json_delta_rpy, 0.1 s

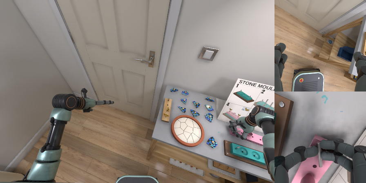R 426 -614 21, 0 0 -100, 99 11 0, 2, tips 0 -12 129, 12 8 130, -12 8 130. L 513 221 181, 45 -34 -83, 2 -92 39, 126, tips 0 75 145, 12 -74 147, -12 -74 147. Base. Camera 129 0 802, 62 1 -78, 1 -100 0

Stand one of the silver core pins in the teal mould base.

{"right": {"position": {"x": -0.7, "y": 0.3, "z": 2.0}, "rotation": {"roll": 0.0, "pitch": 0.1, "yaw": 1.5}, "grip": 0.00}}
